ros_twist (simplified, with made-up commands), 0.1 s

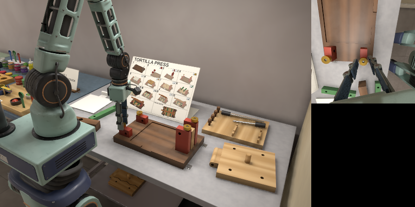R 322 -32 938, 0 0 -100, -95 -31 0, 38. Base. Camera -391 -637 1500, 76 47 -45, 52 -85 0

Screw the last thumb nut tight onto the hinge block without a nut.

twist: {linear: {x: 0.000, y: 0.000, z: 0.000}, angular: {x: 0.00, y: 0.00, z: -0.09}}
gripper: {position: 0.018}
cmd_vel: {linear: {x: 0.000, y: 0.000}, angular: {z: 0.00}}
